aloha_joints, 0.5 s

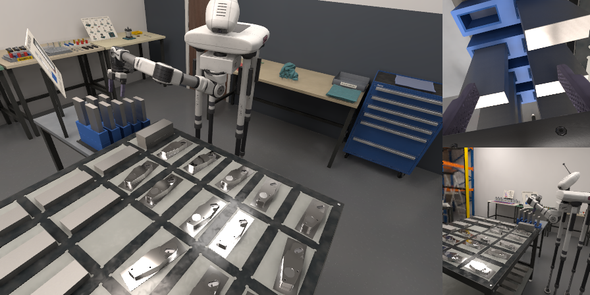R joints 27 113 90 86 82 94 83, 466 -538 207, 25 -7 -97, 26 97 0, 96. Torso joints 676. Base. Camera 1580 460 820, -78 -23 -58, -32 94 6
[0.464, 1.975, 1.567, 1.502, 1.428, 1.638, 1.447, 0.87, 0.676, 0.000, 0.000, 0.000]

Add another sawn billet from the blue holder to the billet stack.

[0.701, 1.919, 1.768, 1.497, 1.820, 1.619, 1.235, 0.87, 0.677, 0.000, 0.000, 0.000]
